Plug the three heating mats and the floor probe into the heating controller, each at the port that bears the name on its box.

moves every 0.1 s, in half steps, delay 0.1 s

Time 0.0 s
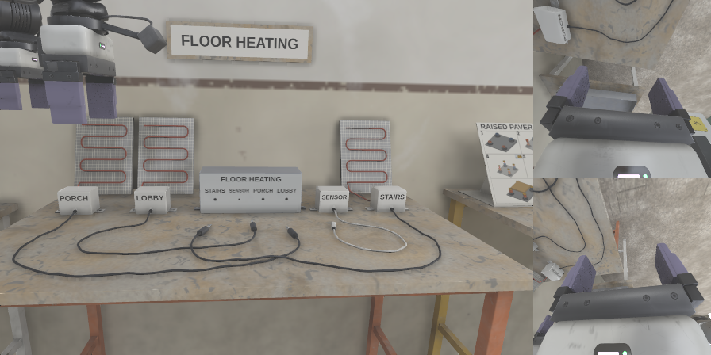C514 R435514369500600500507500400094e386482305 L372514430500600500507500400094e302464472

hold
B501500502
B503500507
B507500514
B510500521
B514500528
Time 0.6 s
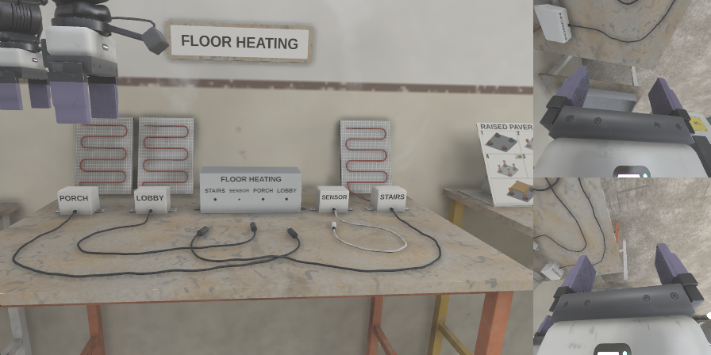C514 R435515371500600500509500400094e388482307 L371514432500600500509500400094e300464473

B518500535
B522499541
B525498547
B529497554
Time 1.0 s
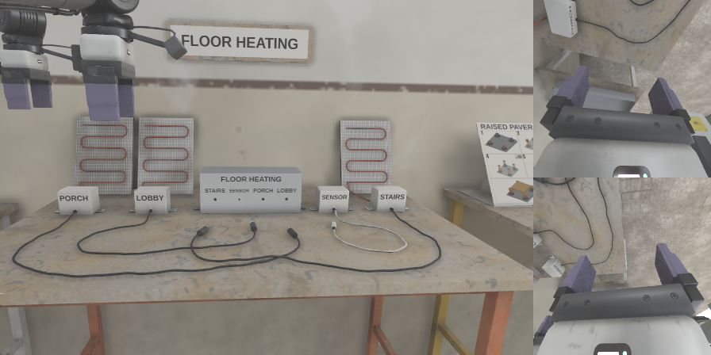C514 R438515386500600500519500402094e397482317 L368514440500600500519500402094e294464474

B533495560
B536493564
B539491568
B543488573
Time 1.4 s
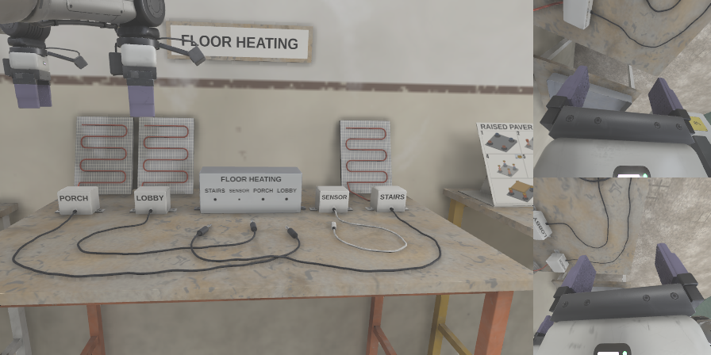C514 R441514410500600500535500406094e412482335 L363514452500600500535500406094e284464472

B546485577
B547481581
B548477584
B549473586
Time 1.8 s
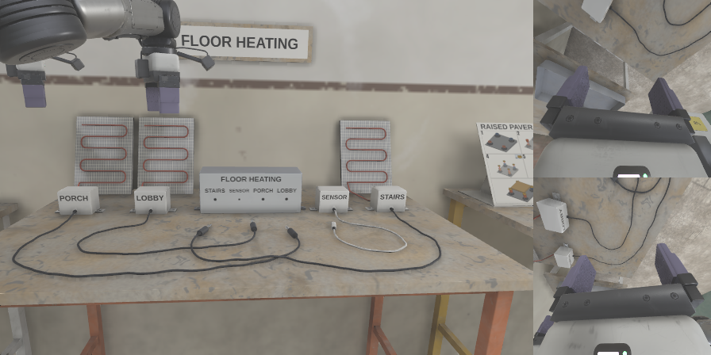C514 R440514442500600500557500418094e433482366 L354514463500600500557500418094e271464462

B549470586
B548466588
B546463589
B543460589
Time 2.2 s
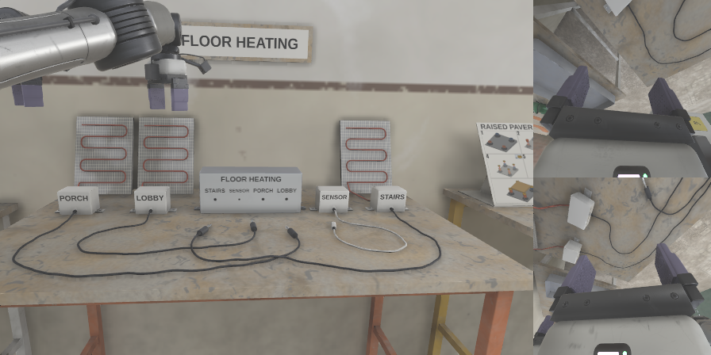C514 R434514468500600500576500435094e446483392 L346514467500600500576500435094e266464444

B540458587
B536456586
B532456584
B528456582
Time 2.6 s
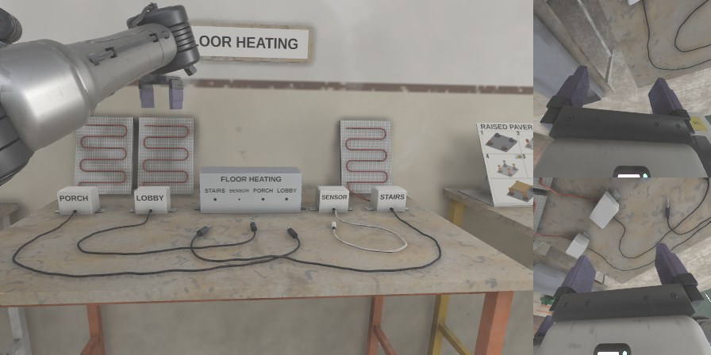C514 R425514484500600500588500453094e453483409 L339514463500600500589500453094e266464426

B524457580
B520459576
B516461571
B512463567
